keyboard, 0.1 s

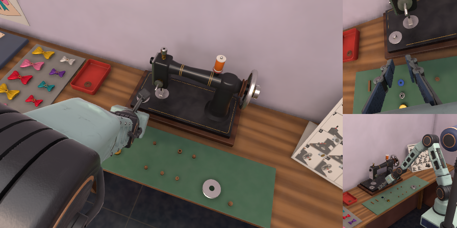R -75 658 420, 3 78 63, 97 14 -21, 31. Base. Camera 750, 5 84 54, 100 -6 0

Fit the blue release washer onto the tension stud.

> a5 f4 s3 k4 e1
